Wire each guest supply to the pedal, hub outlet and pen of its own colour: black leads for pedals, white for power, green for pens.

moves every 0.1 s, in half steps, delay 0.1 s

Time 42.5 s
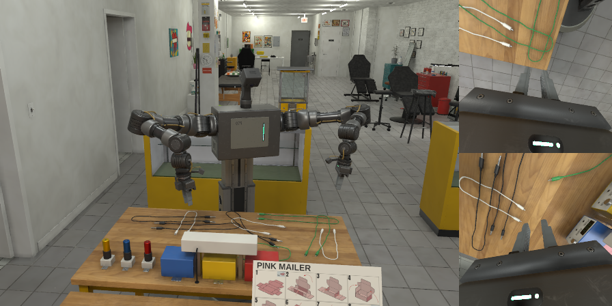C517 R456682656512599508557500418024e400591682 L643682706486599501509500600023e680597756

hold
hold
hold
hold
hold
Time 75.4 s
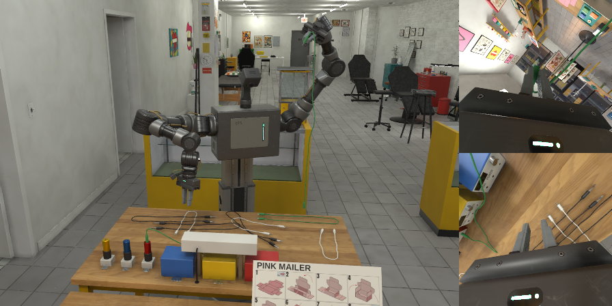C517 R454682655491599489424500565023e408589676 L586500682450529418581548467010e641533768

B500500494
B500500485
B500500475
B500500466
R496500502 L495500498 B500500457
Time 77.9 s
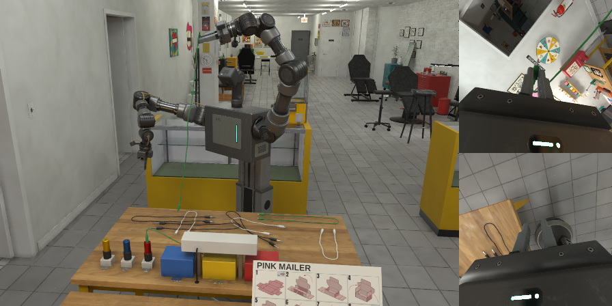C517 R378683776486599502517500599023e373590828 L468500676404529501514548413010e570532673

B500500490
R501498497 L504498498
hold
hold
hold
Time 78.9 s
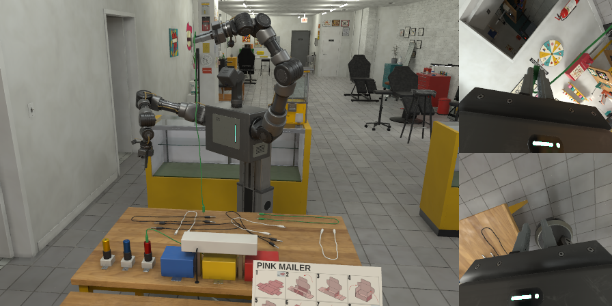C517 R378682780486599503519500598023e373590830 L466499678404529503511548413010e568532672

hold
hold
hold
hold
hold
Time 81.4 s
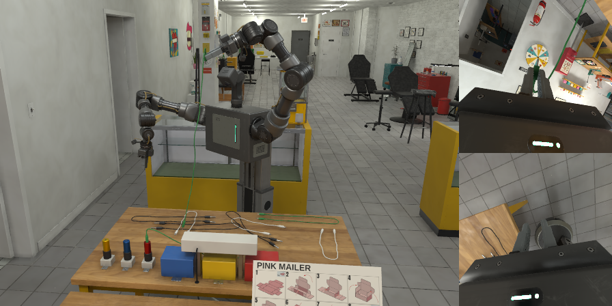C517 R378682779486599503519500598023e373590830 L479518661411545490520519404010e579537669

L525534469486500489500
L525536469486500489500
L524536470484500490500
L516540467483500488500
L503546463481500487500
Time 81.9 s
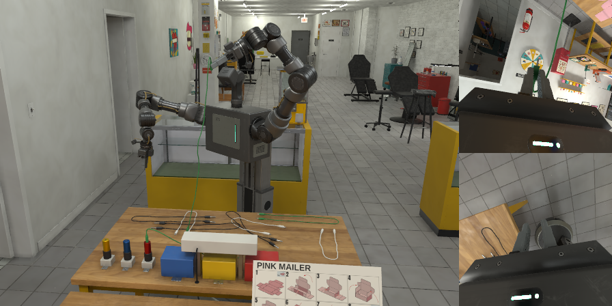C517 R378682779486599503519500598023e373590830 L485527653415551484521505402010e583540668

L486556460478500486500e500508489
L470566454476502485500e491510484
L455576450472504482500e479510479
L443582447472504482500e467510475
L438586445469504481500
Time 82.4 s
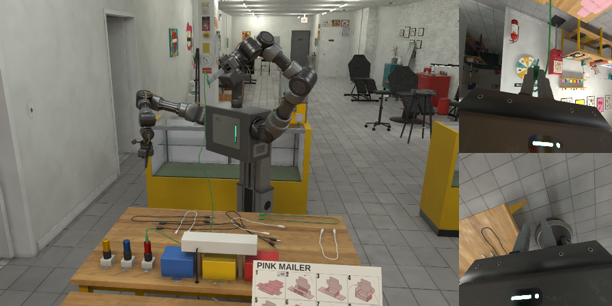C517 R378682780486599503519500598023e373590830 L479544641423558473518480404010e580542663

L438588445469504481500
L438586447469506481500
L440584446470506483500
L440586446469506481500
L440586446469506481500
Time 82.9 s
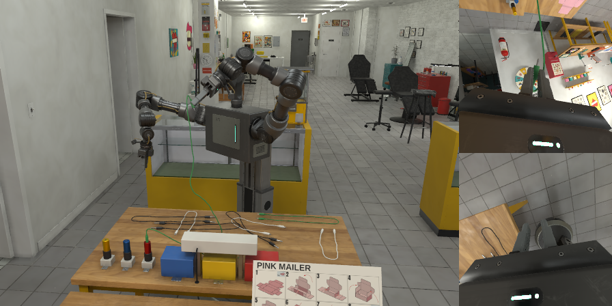C517 R378682780486599503519500598023e373590830 L464566627432562461509453412010e567545657

L442588449471508480500e439510482
L445590457473510479500e442512483
L456594471479512477500e445514485
L468598488483514473500
L481604506489516470500
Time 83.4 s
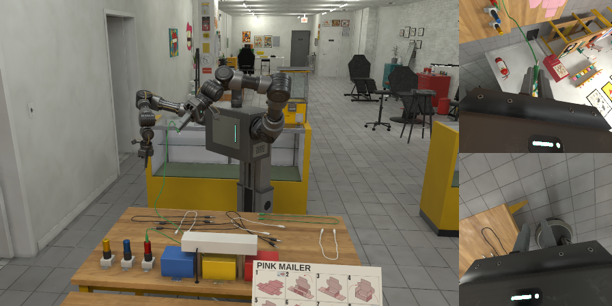C517 R378683779486599503519500598023e373590830 L450589617440564452491435425010e552548652

L491610519493520466500
L495612527496522467500
L496612530498524466500
L496614530500524467500e452520491
L498614529500526467500e448522493
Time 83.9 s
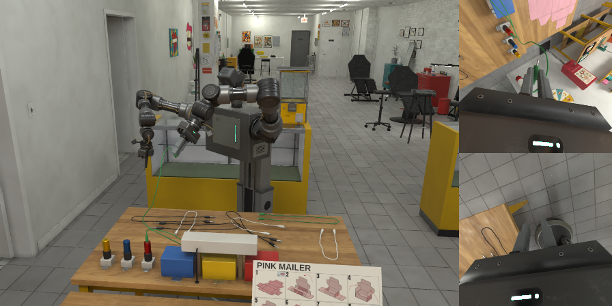C517 R378682779486599503519500598023e373589830 L448616623452577458459438433010e540554649

L497614532499526468500e447526493
L497614532497526469500e441534491
L496610530493526470500e439548486
L495610528491524471500e434556486
L497610528489524470500e431566488
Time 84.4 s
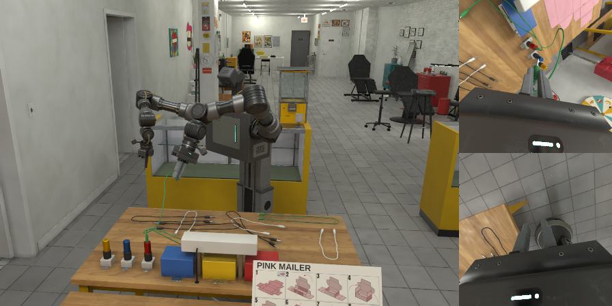C517 R378682780486599503519500598023e373589830 L447645630466587464430451448010e525564647

L497610528487524471500e425562499
L496608530487526471500e422560507
L496608530489526470500e424574506
L498606529489526470500
L498610525489526472500
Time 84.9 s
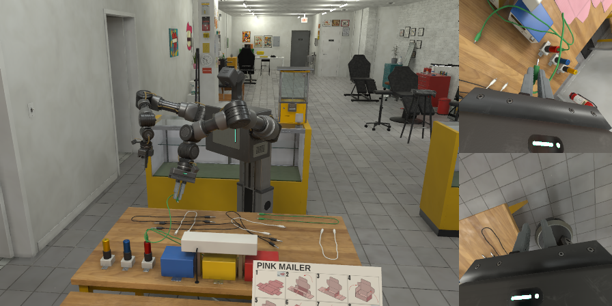C517 R378682780486599503519500598023e373590830 L446672637481590461410468469010e507581648

L496610515492528477500
L495610504494528481500e463590501
L498610490494528487500e484596490
L497608475495528494500e498590486
L498600461496526500500e512572483
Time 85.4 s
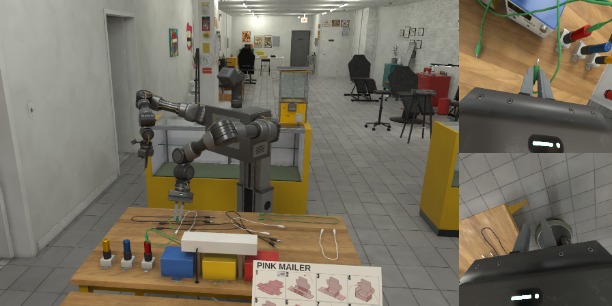C517 R378682780486599503519500598023e373589830 L445700639487590458402483494010e498602648

Re500498500 L498590452497522503500e517562484
L497572449497516503500
L495558445499510503500
L496540447
L496526453
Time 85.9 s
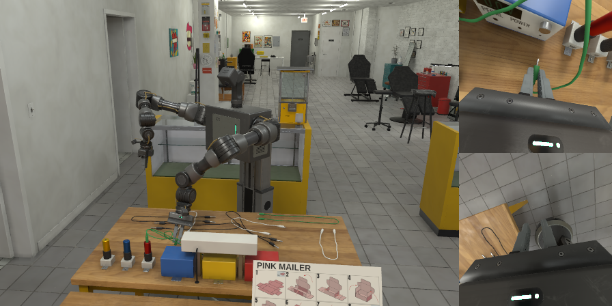C517 R378682779486599503519500598023e373589830 L444719628481589459402483509010e500613646

L497516464
L498510477498502501500
hold
L501500497
hold
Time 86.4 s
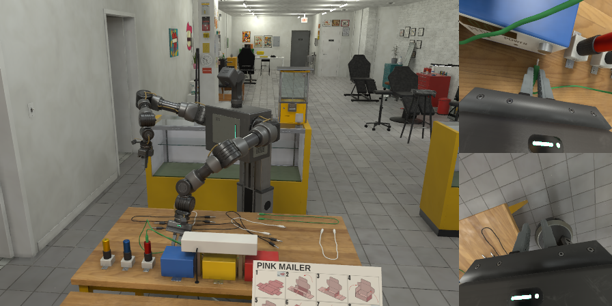C517 R378682779486599503519500598023e373589830 L443723620480589459402482510010e501618646

hold
hold
hold
hold
hold
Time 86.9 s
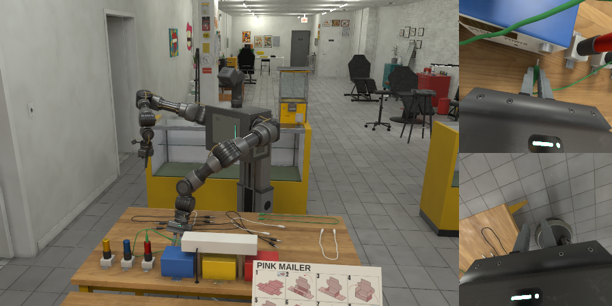C517 R378682779486599503519500598023e373589830 L443723620480589459402482510010e501618646

hold
L499500492
L500500485
L502500484
L501500487
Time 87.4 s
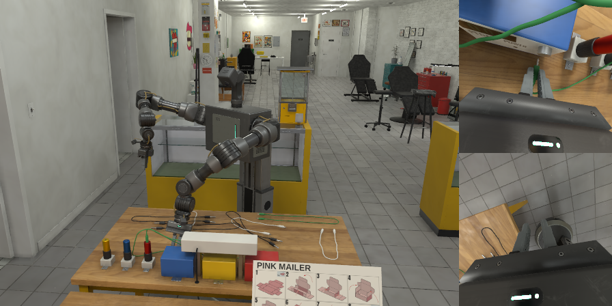C517 R378682780486599503519500598023e373589830 L443723618480589459402482510010e502618645

L500500489
L500498489
L500498491
L500500491
L499500492
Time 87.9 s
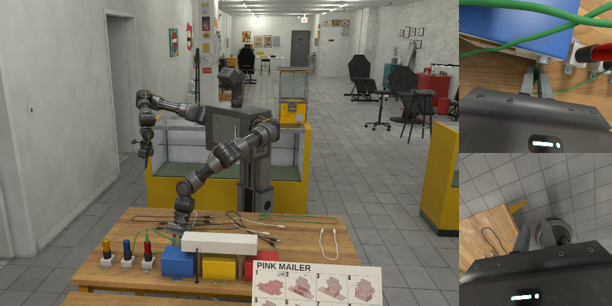C517 R378682780486599503519500598023e373589830 L443723616480589459402482510010e502618645

hold
hold
L500500489
L498500481
L497500475
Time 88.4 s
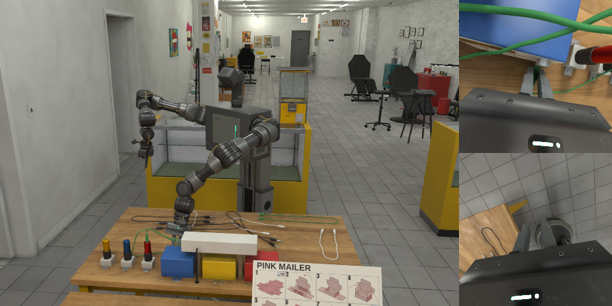C517 R378682780486599503519500598023e373589830 L443723614480589459402482510010e502619645

L498500477
L498500477
hold
hold
hold
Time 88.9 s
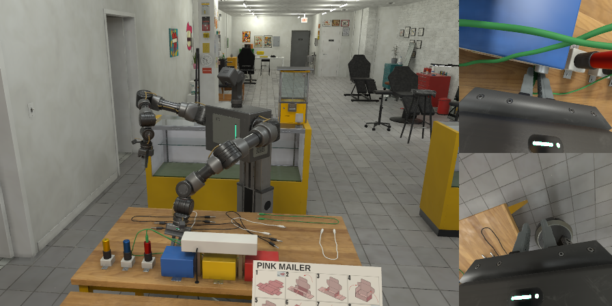C517 R378682780486599503519500598023e373589830 L443723613480589460402483510010e502619645

hold
L498500490
L498500496
L500500500
L500500504
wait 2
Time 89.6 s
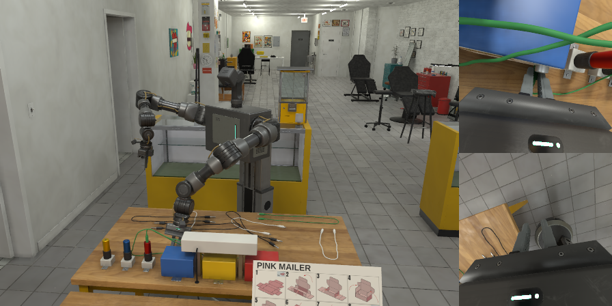C517 R378682779486599503519500598023e373589830 L443723613480589459402482510010e502619645

L500500504502500499513
hold
hold
hold
hold
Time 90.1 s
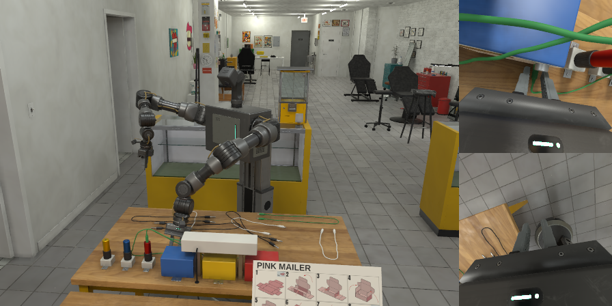C517 R378682780486599503519500598023e373589830 L443723614480589459402483510023e502619645

hold
L502494504
L502486510
L502476519
L504468524500496500500
L507464530500490500500
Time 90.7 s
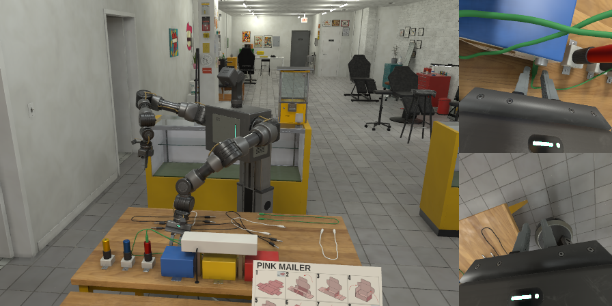C517 R378682779486599503519500598023e373589830 L443719617480589459402482509023e502615645

L510468533500484500500
L513476529502476499500
L516484526503470497500
L517488523503464497500
L519492522504462498500
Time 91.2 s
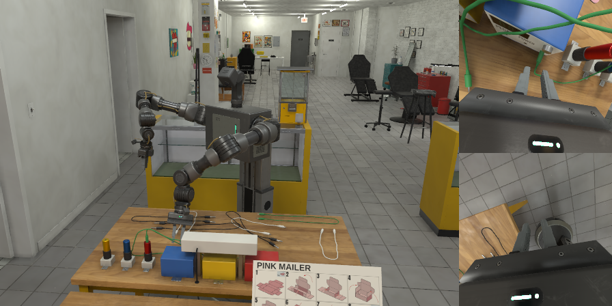C517 R378682779486599503519500598023e373589830 L447714624490590457402484487023e499611647

L521494523504460498500
L521494523504460498500
L521492523504460498500
L521492521504458498500
L520492524504458498500
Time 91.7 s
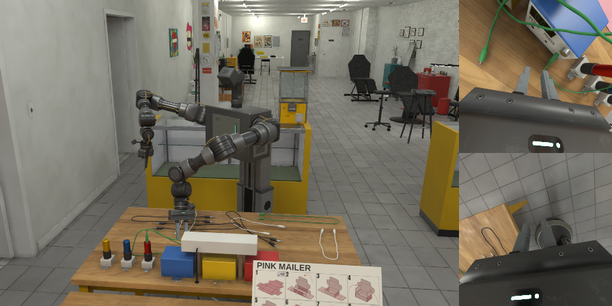C517 R378682779486599503519500598023e373589830 L452712629506591459413485454023e496612650

L520494524504460500500
L520492524503460501500
L521492523503460501500e488496508
L520492524504460500500e487488510
L518492525504460500500e484484509
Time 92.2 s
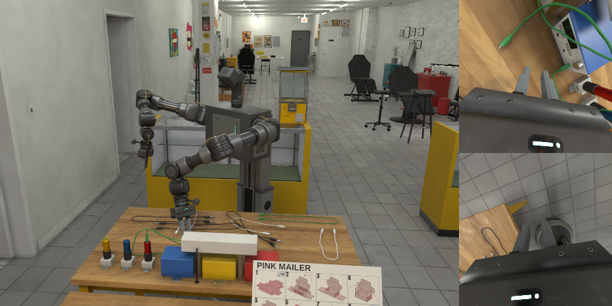C517 R378682779486599503519500598023e373589830 L457710635519592467434487426023e493612652

L519494527504460500500e487480510
L518492525503460501500e489476509
L518492525503460501500e494482505
L518492525503460501500e498486501
L520494524503460503500e504488498
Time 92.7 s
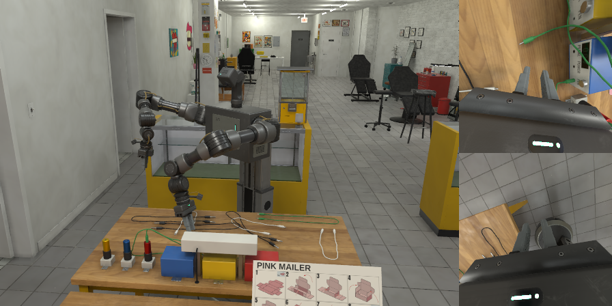C517 R378682780486599503519500598023e373589830 L461708642528593477464488408023e491608654

L518492525503460503500
L516492526503460503500
L516494526503460503500e513498490
L515494519503460503500e513488490
L516496515503460503500e515490489
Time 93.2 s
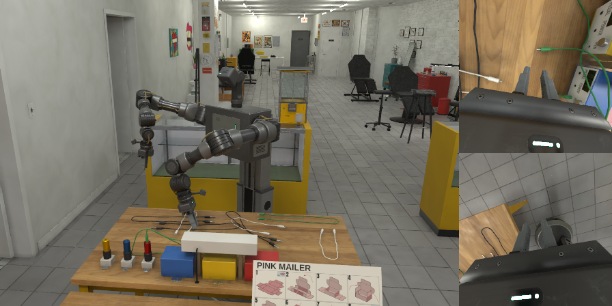C517 R378682779486599503519500598023e373589830 L465706648531595490498490400023e494606651

L515500509503460503500e519500485
L514502502502460504500e526510480
L514504496502460504500
L513506494502460504500
L511506491502460504500
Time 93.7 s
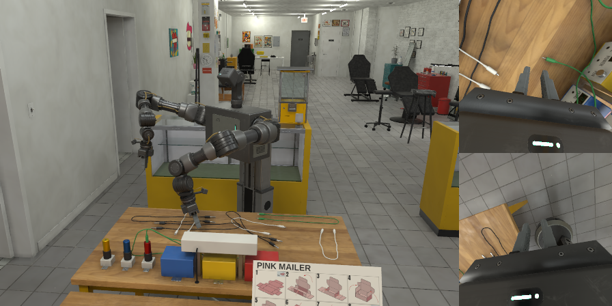C517 R378682779486599503519500598023e373589830 L469707648529596502532492406023e500608646

L511506491501460502500
L511506491499460503500
L512506492500460504500
L511506491500460504500
L511506491500460504500
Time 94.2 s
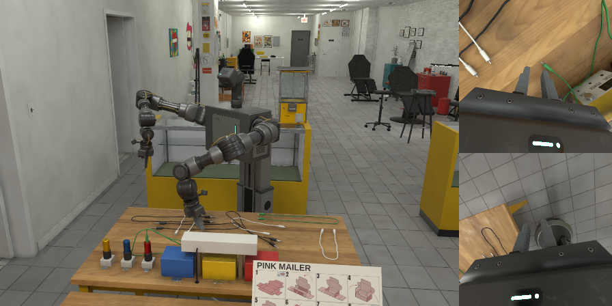C517 R378682780486599503519500598023e373589830 L471709646524596512563494423023e508611641

L509506491500458504500
L509506491500460504500
L509506491499460503500
L510506489499460503500
L510506489497460503500
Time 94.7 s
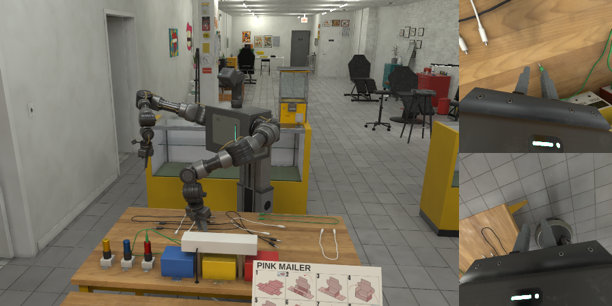C517 R378682779486599503519500598023e373589830 L474710644515597518586496450023e517614637

L510506489497460503500
L511506491497460503500
L510506489499458503500
L510506489499458503500
L510506489497460503500
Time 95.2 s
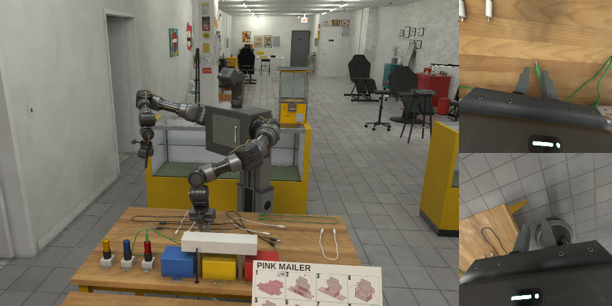C517 R378682779486599503519500598023e373589830 L476712641506598520599498484023e527618633

L510506489497460503500
L510506489496460502500
L508506490496464502500e528502494
L507504490496470502500
L506502493498478501500
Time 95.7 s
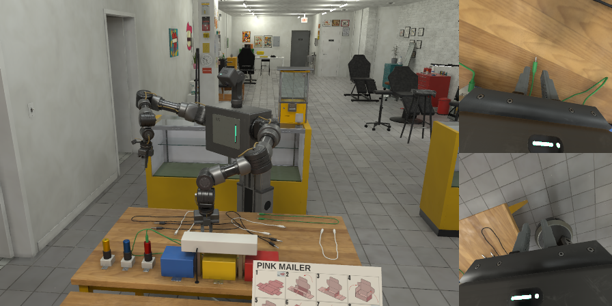C517 R378682779486599503519500598023e373589830 L478713638498598518599499513023e534620631

L505502496500486500500
L503500497500492500500
L502500499
hold
hold
hold
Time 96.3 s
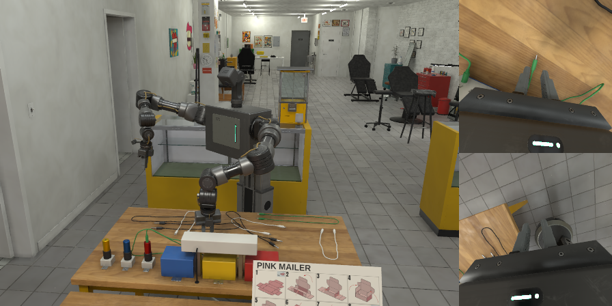C517 R378682779486599503519500598023e373589830 L479713637496598517597500523023e537620631

L500508500500502500500
L500518500
L500532500500504500500
L499542498498506501500
L497550499
L498550501498504501500
